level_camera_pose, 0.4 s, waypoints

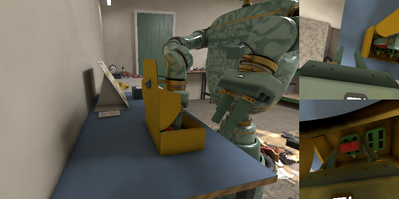R 73 216 467, -7 100 -1, -20 0 98, 81. L 171 144 317, -45 89 -9, -21 0 98, 34. Base. Camera 278, 0 27 96, 100 1 0
R518554367493600499480500598081 L543536329455589491479500598034 B500500500

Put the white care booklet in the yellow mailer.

R517540381489599498480499598081
